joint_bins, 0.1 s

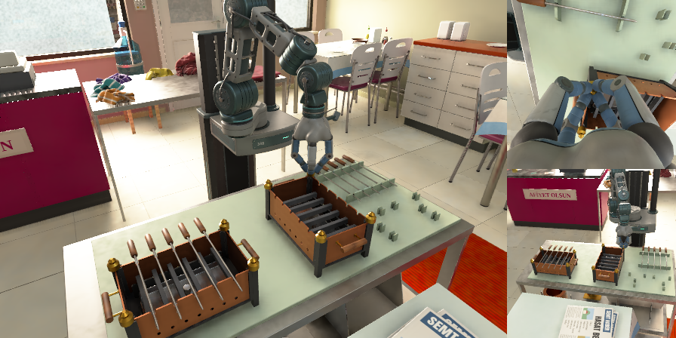R joints 42 -59 6 124 1 49 54, 477 -18 149, 2 0 -100, 81 -59 2, 7, tips 0 -11 156, 15 0 158, 0 15 155, -12 0 157. Torso joints 576. Base. Camera 1156 -561 623, -78 40 -49, 48 88 -3

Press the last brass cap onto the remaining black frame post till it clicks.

128 128 129 127 128 128 128 0 128 128 128 128 128 128 128 128 128 128 128 128 128 128 128 128
